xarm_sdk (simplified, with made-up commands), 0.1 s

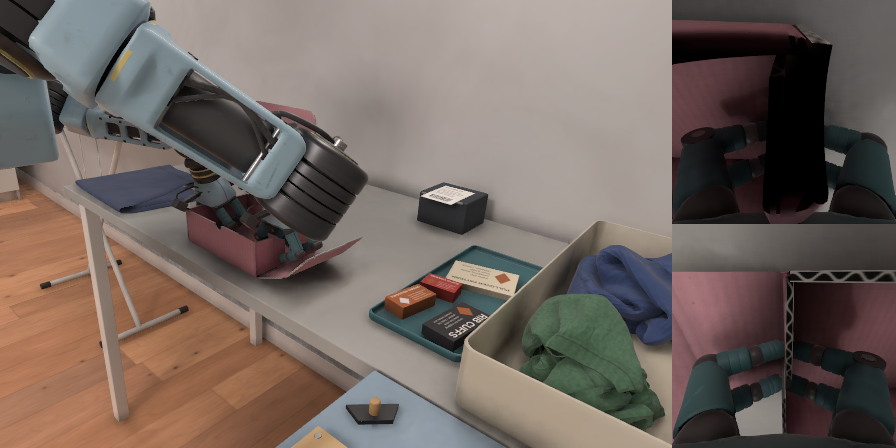R 466 -101 11, 12 0 -99, -1 100 0, 0, tips 19 -6 110, 19 11 110, -19 8 108, -19 -9 107. L 480 108 -1, 29 -1 -96, -1 100 -2, 3, tips 19 11 107, 19 -8 105, -19 -9 108, -19 10 108. Base. Camera -69 -676 404, 70 61 -38, 67 -74 5
right.set_servo_cartesian([466.4, -101.0, 11.2, 179.9, 6.8, -179.5])
right.set_gripper_position(3)
right.move_thumb(18.6, -6.1, 110.1)
right.move_index(18.6, 10.5, 110.1)
right.move_middle(-18.6, 8.1, 107.9)
right.move_ring(-18.6, -8.7, 107.2)
left.set_servo_cartesian([480.2, 108.5, -1.3, -179.0, 17.0, -178.9])
left.set_gripper_position(23)
left.move_thumb(18.6, 10.8, 107.5)
left.move_index(18.6, -8.4, 105.4)
left.move_middle(-18.6, -9.3, 107.6)
left.move_ring(-18.6, 10.1, 107.8)
base.move(0.0, 0.0, 0.0)

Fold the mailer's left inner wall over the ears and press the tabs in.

right.set_servo_cartesian([460.2, -101.4, 47.5, 179.9, 2.1, -180.0])
right.set_gripper_position(58)
right.move_thumb(18.6, -10.5, 109.7)
right.move_index(18.6, 13.4, 109.7)
right.move_middle(-18.6, 11.2, 107.6)
right.move_ring(-18.6, -12.7, 106.2)
left.set_servo_cartesian([483.7, 110.4, -10.8, -179.4, 19.9, -178.7])
left.set_gripper_position(0)
left.move_thumb(18.6, -0.3, 97.9)
left.move_index(18.6, 5.8, 93.5)
left.move_middle(-18.6, 5.9, 92.0)
left.move_ring(-18.6, -5.7, 92.2)
